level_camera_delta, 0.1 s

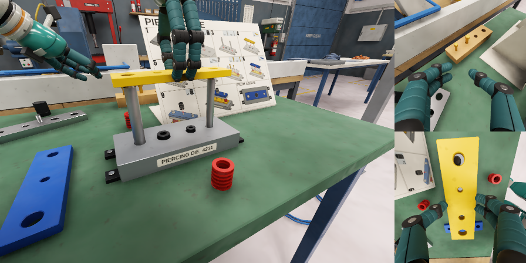R -37 35 300, -1 100 0, 46 0 -89, 50, tips 0 -32 145, 12 34 147, -12 34 147. L -292 69 468, 24 65 72, 95 1 -32, 30, tips 0 24 145, 12 -23 147, -12 -23 147. Base. Head 5 28. Camera 1048, 0 47 88, 100 0 0

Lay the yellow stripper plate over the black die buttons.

R498505503501500500485t500530490i500475494m500475494 L501500499500500500501t500500500i500500500m500500500 B500500500
